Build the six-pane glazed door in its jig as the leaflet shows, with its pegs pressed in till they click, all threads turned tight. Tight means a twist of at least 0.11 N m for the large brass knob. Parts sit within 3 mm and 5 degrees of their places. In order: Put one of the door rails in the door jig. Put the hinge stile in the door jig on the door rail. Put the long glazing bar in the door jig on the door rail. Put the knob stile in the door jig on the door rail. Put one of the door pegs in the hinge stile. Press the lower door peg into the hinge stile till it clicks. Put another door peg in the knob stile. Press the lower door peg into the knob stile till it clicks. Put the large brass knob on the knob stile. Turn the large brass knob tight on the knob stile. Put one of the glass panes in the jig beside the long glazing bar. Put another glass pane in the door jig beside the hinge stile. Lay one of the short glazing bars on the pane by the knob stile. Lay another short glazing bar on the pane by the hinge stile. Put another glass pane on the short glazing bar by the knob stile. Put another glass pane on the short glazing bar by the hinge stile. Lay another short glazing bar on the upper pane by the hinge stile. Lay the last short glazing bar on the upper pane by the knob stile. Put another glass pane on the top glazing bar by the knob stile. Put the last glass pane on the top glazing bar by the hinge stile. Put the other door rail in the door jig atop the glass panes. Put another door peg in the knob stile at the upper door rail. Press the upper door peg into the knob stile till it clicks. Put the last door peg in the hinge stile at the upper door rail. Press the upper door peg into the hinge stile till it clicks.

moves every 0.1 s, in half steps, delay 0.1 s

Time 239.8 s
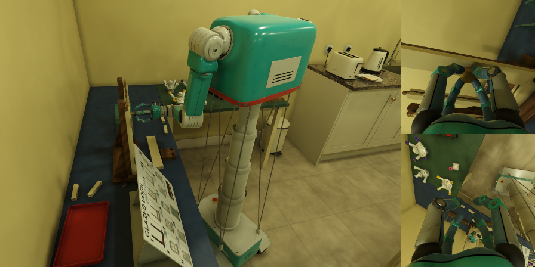C533 R567591629471595514497514401030t500478623i522500623m500522623r479500623e654551622 L430654521404500472477555580021t500516623i518500622m500481623r483500622e502626472

L500496497477500494500
L500496497434500481500
L498496499404500473500i471500481
L500496500394500470500
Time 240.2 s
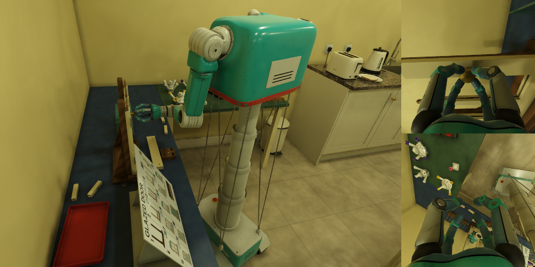C533 R567591629471595514497514401030t500478623i522500623m500522623r479500623e654551622 L429654520404500472486585551021t500516623i518500622m500482623r483500622e501626471

L500496500392500469500
L500496500394500470500e487498497
L500496500392500469500
L498496499392500469500
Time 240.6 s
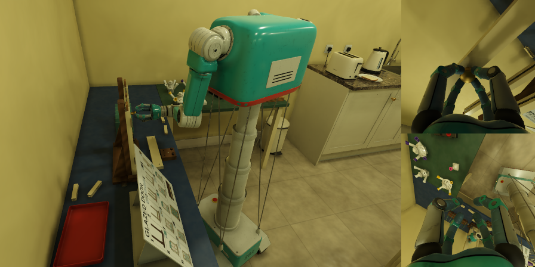C533 R567591629471595514497514401030t500478623i522500623m500522623r479500623e654551622 L429653521404500472508596474021t500516623i518500622m500482623r483500622e499625471

L498496499391500471500
L500498500389500469500
L500498500392500469500
L500498500392500469500
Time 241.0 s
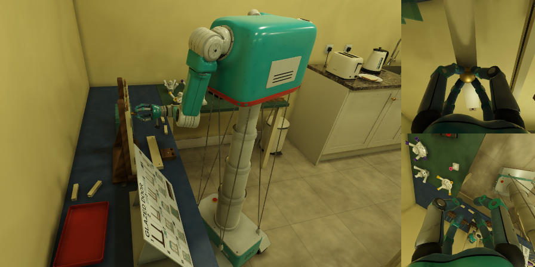C533 R567591629471595514497514401030t500478623i522500623m500522623r479500623e654551622 L429653521404500472524553419021t500516623i518500622m500482623r483500622e499625471

L498498499391500468500
L498500499391500468500
L501500498392500469500
L500500497392500469500
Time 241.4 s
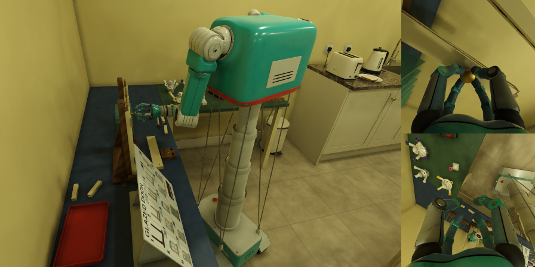C533 R567591629471595514497514401030t500478623i522500623m500522623r479500623e654551622 L429653521404500472526463411021t500516623i518500622m500482623r483500622e497625471

L498502499391502468500
L500502500392500469500
L500502497391500468500e483496499
L500502497392500469500
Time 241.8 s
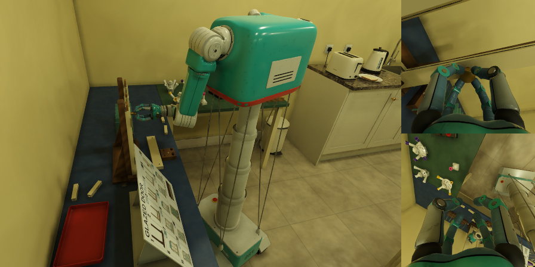C533 R567591629471595514497514401030t500478623i522500623m500522623r479500623e654551622 L429653521404500472510406467021t500516623i518500622m500482623r483500622e494624471

L500502497392500469500
L500502497391500468500
L500502497391500468500
L501502498391500468500
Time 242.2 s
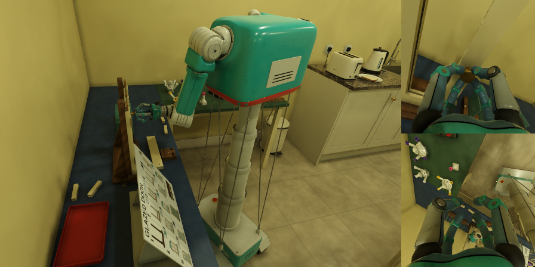C533 R567591629471595514497514401030t500478623i522500623m500522623r479500623e654551622 L429653521404500472488411545021t500516623i518500622m500482623r483500622e492624470

L501502498393500467500
L500500497393500467500
L500500497392500469500
L500500497391500468500
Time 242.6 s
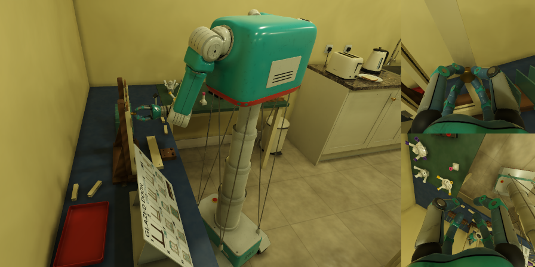C533 R567591629471595514497514401030t500478623i522500623m500522623r479500623e654551622 L429653521404500472474464590021t500516623i518500622m500482623r483500622e490623470

L500498497416500475500
L500498497459500488500
hold
hold
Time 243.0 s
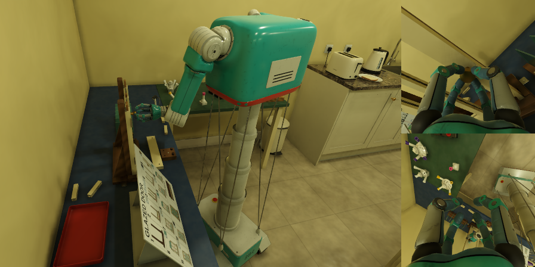C533 R567591629471595514497514401030t500478623i522500623m500522623r479500623e654551622 L429653521404500473473515595021t500516623i518500622m500482623r483500622e487623470

Lt500483490i477500487m500524486r522500487
Lt500494497i492500496m500509496r508500496
Lt500501500i501500500m500499500r499500500
Lt500502500i502500500m500498500r498500500
Lt500503500i503500500m500497500r497500500
Lt500504500i503500500m500496500r496500500
Lt500507500i506500500m500494500r494500500
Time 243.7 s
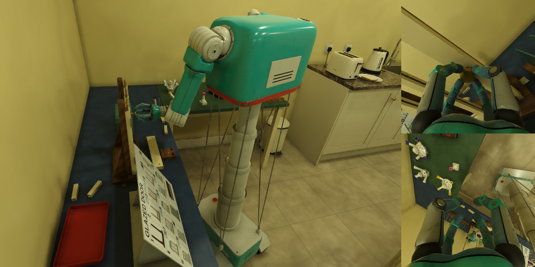C533 R567591629471595514497514401030t500478623i522500623m500522623r479500623e654551622 L429654521404500472473514595028t500520623i521500623m500478623r480500622e487623470

Lt500505500m500496500r496500500
Li502500500m500498500
Lr499500501
Lr499500501
hold
